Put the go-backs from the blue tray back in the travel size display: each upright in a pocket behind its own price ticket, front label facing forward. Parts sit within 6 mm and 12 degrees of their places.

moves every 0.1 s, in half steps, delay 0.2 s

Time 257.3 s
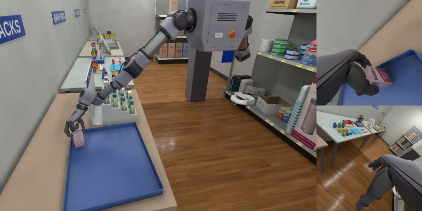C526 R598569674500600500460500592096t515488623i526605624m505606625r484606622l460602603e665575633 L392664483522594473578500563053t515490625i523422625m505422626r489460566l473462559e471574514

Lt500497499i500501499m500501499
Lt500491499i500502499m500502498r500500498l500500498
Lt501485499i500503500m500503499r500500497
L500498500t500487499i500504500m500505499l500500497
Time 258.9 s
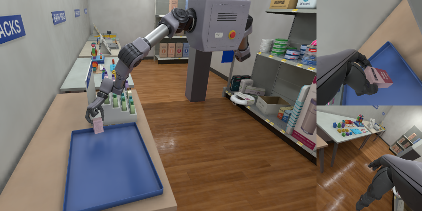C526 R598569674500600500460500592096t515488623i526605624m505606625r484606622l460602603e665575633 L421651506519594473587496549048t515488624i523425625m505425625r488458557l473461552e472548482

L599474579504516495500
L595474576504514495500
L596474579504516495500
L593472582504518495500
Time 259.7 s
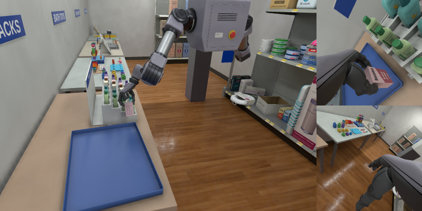C526 R598569674500600500460500592096t515488623i526605624m505606625r484606622l460602603e665575633 L460639538518594472596489526048t515488624i523425625m505425625r488457556l472460550e502574481

L557460600503536490500
L535456604502544487500
L494456588502546487500
L461460566501544488500
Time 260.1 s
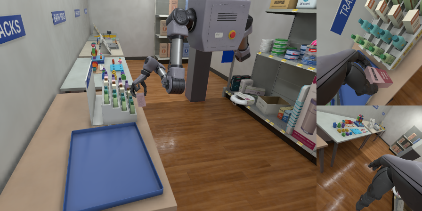C526 R598569674500600500460500592096t515488623i526605624m505606625r484606622l460602603e665575633 L477631558518594470598483503048t515488624i523425625m505425625r488457556l472460550e531594502

L443472540500536490500
L446482522500526493500
L466490509501514496500
L489496504t502487499
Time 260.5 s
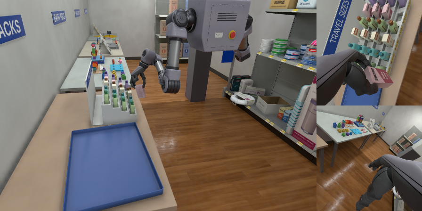C526 R598569674500600500460500592096t515488623i526605624m505606625r484606622l460602603e665575633 L471623573516593465593474472048t515488624i523425625m505425625r488457556l472460550e520597514

hold
hold
B501500499
B508504489
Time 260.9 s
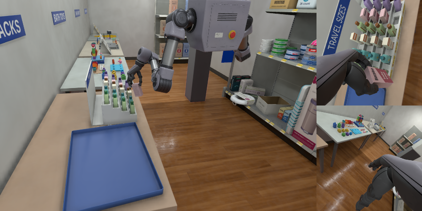C526 R598569674500600500460500592096t515488623i526605624m505606625r484606622l460602603e665575633 L466621574515592465590472467048t516488624i523425625m505425625r488457556l472460550e511595512

L500500500 B520510473
B530514460
B530513460
B520509471
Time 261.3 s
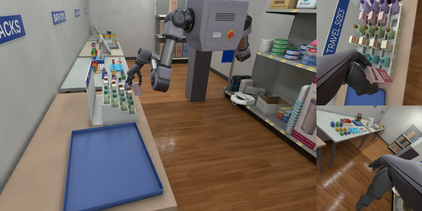C526 R600569676500600500464500593096t515488623i526605624m505606625r484606622l460602603e665575633 L464621581514592464589472463048t516488624i523425625m505425625r488457556l472460550e507595517

hold
hold
hold
hold
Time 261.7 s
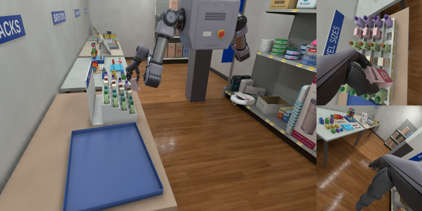C526 R603569681500600500472500596096t515488623i526605624m505606625r484606622l460602603e664575632 L460621598511592463585472456048t516488624i523425625m505425625r488457556l472460550e497595531

hold
L493500520500510503500
L485498544502520507500t500487499m500506499
L479498564504528508500
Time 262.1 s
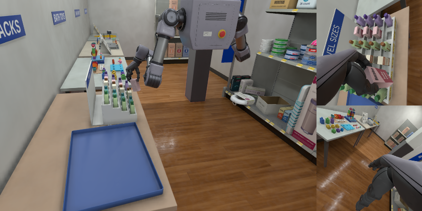C526 R603569681500600500472500596096t515488623i526605624m505606625r484606622l460602603e664575632 L460621598510592463585473455048t516488624i523425625m505425625r488457556l472460550e498596532

L474498575504534511500
L470498587506540512500
L467498598508544513500
L463496602510546513500
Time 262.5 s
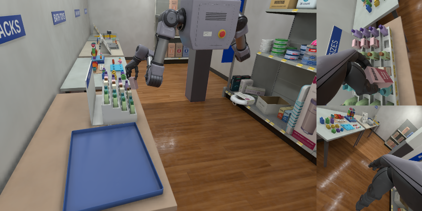C526 R603569681500600500472500596096t515488623i526605624m505606625r484606622l460602603e664575632 L455621611498593464576478439048t515488624i523425625m505425625r488457556l472460550e499598541

L463498602513548512500
L464508598513548512500
L463522597512546511500
L470550577511536508500
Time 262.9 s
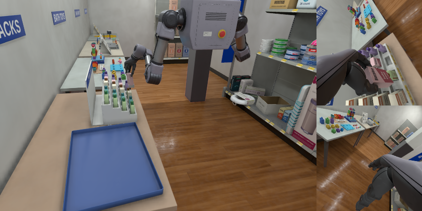C526 R603569681500600500472500596096t515488623i526605624m505606625r484606622l460602603e664575632 L446621636476594477548491413048t515488624i523425625m505425625r488457555l472460550e496598556

L478578556511528506500
L490590530506516502500
L496582512504506501500
L499572502
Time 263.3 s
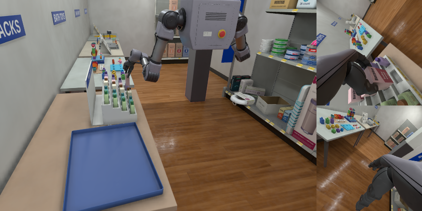C526 R603569681500600500472500596096t515488623i526605624m505606625r484606622l460602603e664575632 L440633652467594490525499403048t515488624i523425625m505425625r488457555l472460550e495598561

L502556497
L501530498
hold
L498500499
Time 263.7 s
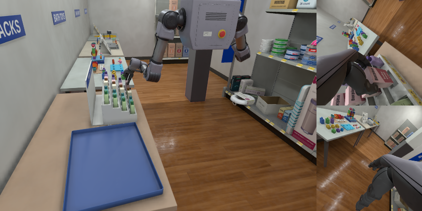C526 R603569681500600500472500596096t515488623i526605624m505606625r484606622l460602603e664575632 L439647653467594492524500403048t515488624i523425625m505425625r488457555l472460550e497598562

hold
hold
L500502500497500500500
L502506501496502502500
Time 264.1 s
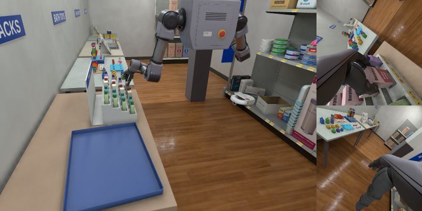C526 R603569681500600500472500596096t515488623i526605624m505606625r484606622l460602603e664575632 L439647653467594492524500403048t515488624i523425625m505425625r488457555l472460550e497598561

L502516501
L500526500
L500534500
L502538501
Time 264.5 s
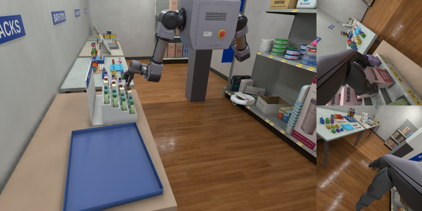C526 R603569681500600500472500596096t515488623i526605624m505606625r484606622l460602603e664575632 L439650653466593491523499403048t515488624i523425625m505425625r488457555l472460550e497598562

L502524501
L500508500
hold
hold
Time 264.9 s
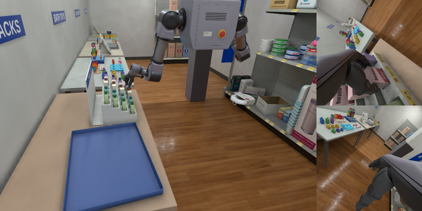C526 R603569681500600500472500596096t515488623i526605624m505606625r484606622l460602603e664575632 L439656653466593491523499403048t515488624i523425625m505425625r488457555l472460550e498598564

L500502500t500491499i500504500m500505499
L500506500t500497500i500501500m500502500
L500506500t500501500i500499500m500499500
L500504500
Li500499500m500499500
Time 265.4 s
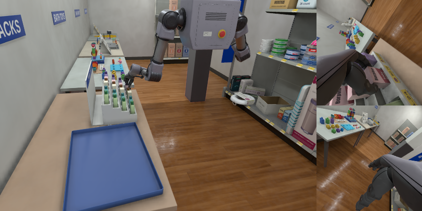C526 R603569681500600500472500596096t515488623i526605624m505606625r484606622l460602603e664575632 L439657653466593491523499403049t515488624i523424625m505424626r488457555l472460550e498598564

L500498500t500501500i500499500m500499500
L500488500t500503500i500497500m500497500
L503474500t500506500i501492500m500492500r500501503l500501503
L510460503t500508500i501489500m500489500r500501505l500501504
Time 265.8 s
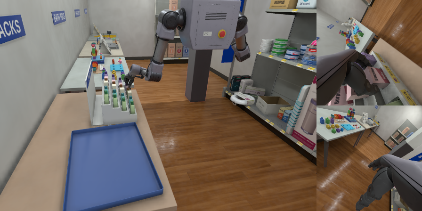C526 R603569681500600500472500596096t515488623i526605624m505606625r484606622l460602603e664575632 L439657653466593491523499403052t515490624i523423625m505423626r488457555l472460550e498598564

L521448506t500505500i501491500m500491500r500501506l500501504
L531438508t500501500r500501506l500501505
L540432510r500501505l500501504
L544432511r500501504l500501504
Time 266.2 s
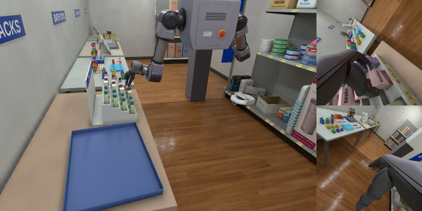C526 R603569681500600500472500596096t515488623i526605624m505606625r484606622l460602603e664575632 L442649653466593491523499403069t515497625i524412625m505412626r488458560l473461554e499598563

L540436510
L531448508
L522462507
L512478504
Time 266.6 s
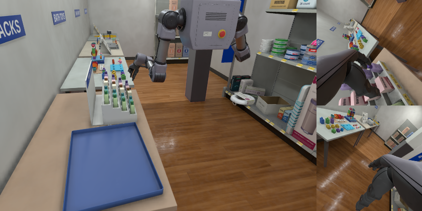C526 R603569681500600500472500596096t515488623i526605624m505606625r484606622l460602603e664575632 L451634655466593491523499403070t515496625i524411625m505411626r489460566l473462559e506599564

hold
L500500500
hold
hold
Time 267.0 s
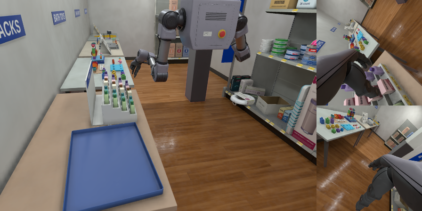C526 R603569681500600500472500596096t515488623i526605624m505606625r484606622l460602603e664575632 L454629656466593491523499403070t515496625i524411625m505411626r489460566l473462559e508599566

hold
hold
hold
hold
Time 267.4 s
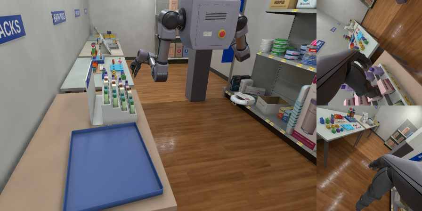C526 R603569681500600500472500596096t515488623i526605624m505606625r484606622l460602603e664575632 L454629656466593491523499403070t515496625i524411625m505411626r489460566l473462559e508599566

hold
hold
hold
hold
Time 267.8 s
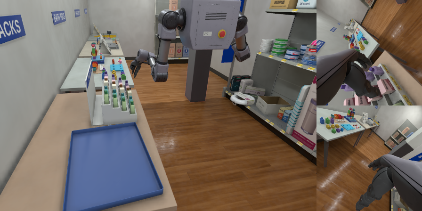C526 R603569681500600500472500596096t515488623i526605624m505606625r484606622l460602603e664575632 L454629656466593491523499403070t515496625i524411625m505411626r489460566l473462559e508599566

done
